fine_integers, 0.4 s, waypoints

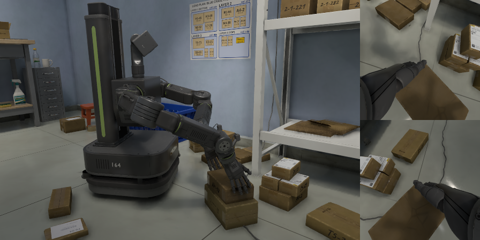R 546 -258 202, -11 75 -65, 64 -45 -63, 31, tips 57 73 73, 28 112 90, 5 122 93, -18 114 89, -40 96 77. L 495 -170 203, 60 -49 -63, 7 -75 65, 31, tips 58 -74 73, 27 -113 89, 5 -122 93, -18 -114 90, -39 -95 79. Base. Camera 559 -1301 673, -22 95 -22, 98 22 -3
54640,-25775,20159,-21327,-8370,-2324,3091,5730,7343,7312,2771,11209,8983,460,12180,9320,-1786,11430,8931,-3970,9599,7749,49542,-17024,20300,23416,3781,7507,3086,5752,-7394,7282,2743,-11325,8855,496,-12157,9342,-1796,-11405,8951,-3938,-9495,7865,0,0,0

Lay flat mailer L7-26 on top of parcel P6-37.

53764,-24727,26363,-21280,-8413,-2295,3085,5726,7337,7320,2783,11334,8842,459,12175,9326,-1774,11355,8985,-3949,9559,7777,48994,-15864,26503,23430,3778,7494,3085,5757,-7397,7274,2758,-11285,8878,495,-12152,9348,-1797,-11422,8936,-3959,-9528,7830,-46,-24,-5
